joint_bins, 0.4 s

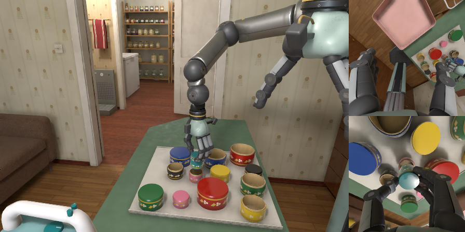R joints 38 79 -64 101 -66 -12 16, 390 -479 122, 1 3 -100, -1 100 3, 40, tips 0 -25 144, 23 22 146, 0 33 147, -23 21 146. L joints 123 -10 -118 69 -70 42 -101, 554 -84 441, 0 0 -100, 0 -100 0, 126, tips 0 76 145, 23 -74 147, 0 -74 147, -23 -74 147. Torso joints 899. Base. Camera 932 54 564, -59 -73 -36, -78 63 0

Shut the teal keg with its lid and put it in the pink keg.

126 126 127 126 132 126 127 50 128 128 128 128 128 128 128 128 128 128 128 128 128 129 128 129 128 127 128 255 128 128 128 128 128 128 128 128 128 128 128 128 128 128 128 128
